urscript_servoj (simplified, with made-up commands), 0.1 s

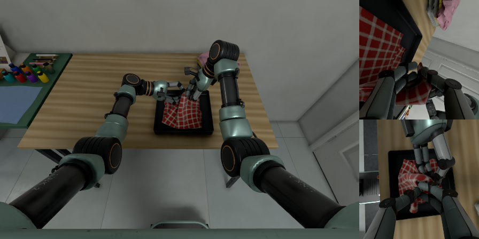R joints 42 -13 72 14 -105 14, 626 -45 951, 9 40 -91, 100 -5 8, 0, tips 0 -5 142, 12 7 145, -12 6 144. L joints 43 -5 44 62 -74 110, 670 -18 915, 20 -89 -41, 36 -32 87, 6, tips 0 12 145, 12 -11 147, -12 -11 147. Torso joints 726. Base. Head 0 54. Camera 128 0 1478, 58 0 -81, 0 -100 0
right: servoj([0.7326, -0.2236, 1.2570, 0.2361, -1.8334, 0.2518])
right: rq_move(255)
right: set_thumb([0.000, -0.005, 0.142])
right: set_index([0.012, 0.007, 0.145])
right: set_middle([-0.012, 0.006, 0.144])
left: servoj([0.7422, -0.0828, 0.7732, 1.0862, -1.2968, 1.9225])
left: rq_move(242)
left: set_thumb([0.000, 0.012, 0.145])
left: set_index([0.012, -0.011, 0.147])
left: set_middle([-0.012, -0.011, 0.147])
set_torso([0.726])
set_base([0.000, 0.000, 0.0000])
set_head([-0.0014, 0.9482])

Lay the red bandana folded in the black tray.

right: set_thumb([0.000, 0.013, 0.131])
right: set_index([0.012, -0.010, 0.137])
right: set_middle([-0.012, -0.009, 0.137])
left: servoj([0.7339, -0.0831, 0.7896, 1.0836, -1.3011, 1.9296])
left: rq_move(254)
left: set_thumb([0.000, 0.003, 0.141])
left: set_index([0.012, -0.002, 0.144])
left: set_middle([-0.012, -0.004, 0.144])
set_head([-0.0014, 0.9470])
